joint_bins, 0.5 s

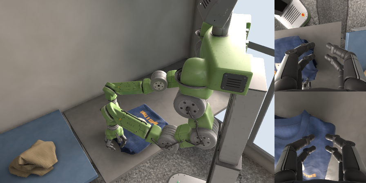R joints -15 25 41 18 149 100 -163, 604 -53 106, 0 0 -100, 85 -53 0, 27, tips 19 -22 146, 18 21 146, -18 22 146, -18 -21 146. L joints -1 -23 65 68 54 -141 -76, 457 192 177, 1 0 -100, 67 74 1, 28, tips 18 22 146, 18 -22 146, -18 -22 147, -18 21 147. Torso joints 829. Base. Camera 15 808 1106, 34 -72 -60, -92 -38 -6

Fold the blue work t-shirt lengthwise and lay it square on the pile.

127 141 104 126 136 111 137 55 128 128 128 128 128 128 128 128 128 128 128 128 128 128 128 128 128 128 128 56 128 128 128 128 128 128 128 128 128 128 128 128 128 128 128 128
